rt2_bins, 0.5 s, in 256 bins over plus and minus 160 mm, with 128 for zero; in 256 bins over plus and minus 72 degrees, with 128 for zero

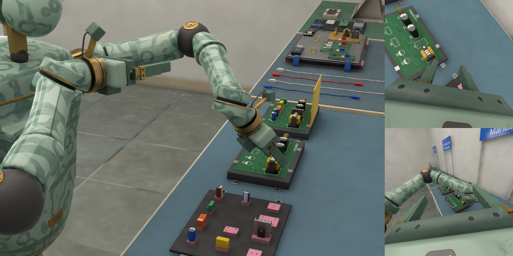R 373 60 1218, 41 91 -6, 91 -40 10, 110. L 624 258 957, 43 45 -78, 71 -70 -1, 52. Base. Camera 827 -923 1541, -31 87 -40, 94 34 1

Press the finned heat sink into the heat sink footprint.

0 128 128 128 128 128 128 0 137 85 125 129 127 61 134 128 128 128
